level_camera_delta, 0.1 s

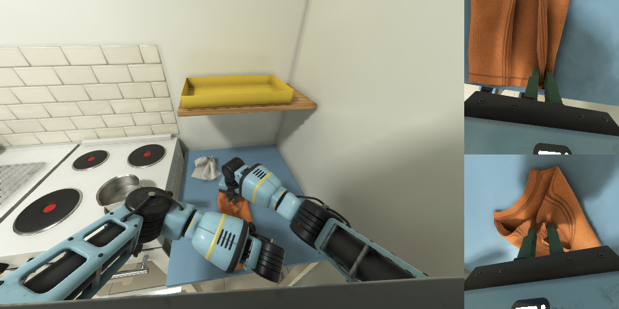R 0 628 418, -3 100 1, 96 3 -29, 21. L 88 629 190, 1 94 33, 99 -6 13, 12. Base. Head -3 40. Camera 1448, 0 64 76, 100 0 0

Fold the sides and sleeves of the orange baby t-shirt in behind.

R497501501500500499503 L496501500499500500505 B500500500
